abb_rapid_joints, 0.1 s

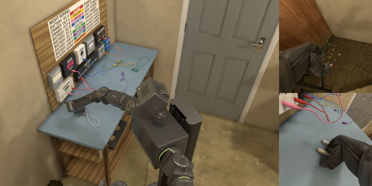R joints 34 70 -64 46 55 -72 152, 298 -753 760, 16 -34 -93, -92 -40 -2, 10, tips 14 24 91, 15 55 92, 5 37 62, -8 34 55, -18 33 50. L joints 111 68 -99 130 66 -81 87, 471 239 1062, 5 -13 -99, -94 -35 0, 12, tips 14 -22 91, 14 -57 91, 5 -36 62, -8 -34 56, -18 -33 50. Torso joints 709. Base. Camera 530 702 2120, -36 -68 -64, -90 44 3
T_ROB_R: MoveAbsJ [34.0,70.4,-64.2,45.9,54.9,-72.1,152.2], vmax, fine, tool0;
T_ROB_R: g_MoveTo 9.8;
T_ROB_R: Set_thumb [14.2,23.8,90.7];
T_ROB_R: Set_index [14.7,55.3,91.6];
T_ROB_R: Set_middle [5.5,37.0,62.0];
T_ROB_R: Set_ring [-8.1,33.8,55.4];
T_ROB_R: Set_little [-18.2,32.7,50.1];
T_ROB_L: MoveAbsJ [111.2,68.0,-99.5,130.3,66.5,-81.1,86.8], vmax, fine, tool0;
T_ROB_L: g_MoveTo 11.6;
T_ROB_L: Set_thumb [14.5,-22.3,90.8];
T_ROB_L: Set_index [14.4,-56.8,91.4];
T_ROB_L: Set_middle [5.4,-36.3,62.4];
T_ROB_L: Set_ring [-8.1,-33.8,55.8];
T_ROB_L: Set_little [-18.1,-32.6,50.3];
Set_torso [709.3];
Set_base [0.0,0.0,0.0];

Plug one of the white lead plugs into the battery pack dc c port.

T_ROB_R: MoveAbsJ [33.7,70.5,-64.2,45.8,55.0,-71.7,152.2], vmax, fine, tool0;
T_ROB_R: g_MoveTo 3.0;
T_ROB_R: Set_thumb [14.1,28.4,90.6];
T_ROB_R: Set_index [14.7,50.7,91.6];
T_ROB_R: Set_middle [4.6,37.0,62.2];
T_ROB_R: Set_ring [-8.1,33.8,55.5];
T_ROB_R: Set_little [-17.9,32.9,49.3];
T_ROB_L: MoveAbsJ [111.2,68.0,-99.5,130.2,66.5,-81.1,86.8], vmax, fine, tool0;
T_ROB_L: g_MoveTo 11.7;
T_ROB_L: Set_index [14.3,-56.9,91.4];
T_ROB_L: Set_middle [4.6,-36.2,62.1];
T_ROB_L: Set_ring [-8.2,-34.5,55.6];
T_ROB_L: Set_little [-18.0,-32.7,50.3];
Set_base [0.0,0.1,0.0];
